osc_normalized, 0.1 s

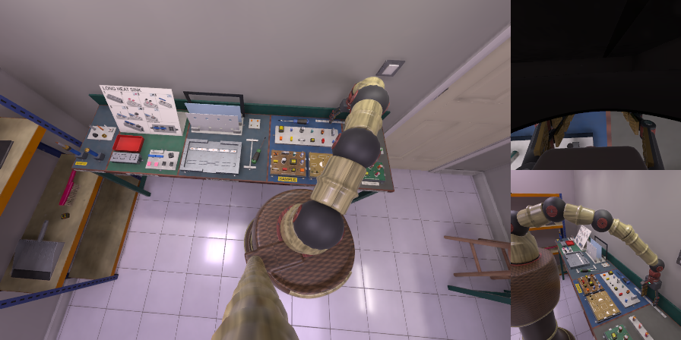R 602 -542 5, 5 -2 -100, -35 -94 0, 88. Base. Camera 34 167 1051, 34 -9 -93, -27 -96 0

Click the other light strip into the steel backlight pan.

[0.000, 0.000, 0.000, 0.000, 0.000, 0.000, -0.33, 0.000, 0.000, 0.000]
